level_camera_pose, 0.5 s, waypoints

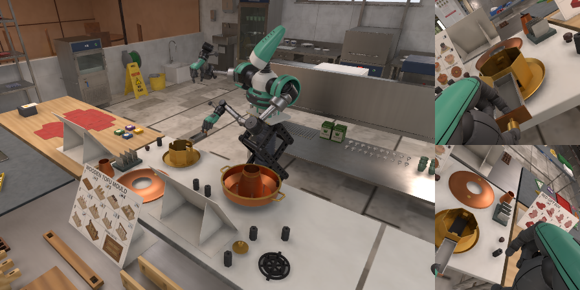R -131 536 1849, -1 100 -1, -74 -1 -67, 28, tips 15 17 124, 15 77 125, 7 43 74, -10 40 66, -21 39 60. L -89 875 1791, -30 95 -11, 56 27 78, 9, tips 16 -32 124, 16 -67 125, 6 -45 63, -10 -43 56, -22 -42 51. Base. Camera 981, 0 48 88, 100 0 0
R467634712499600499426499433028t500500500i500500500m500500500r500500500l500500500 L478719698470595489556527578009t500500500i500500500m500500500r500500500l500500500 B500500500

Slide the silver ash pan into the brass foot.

R467634712499600500426499432029m500501499l500500499 L478729698470595490556526579000t501483494i502517495l501501501 B500500501
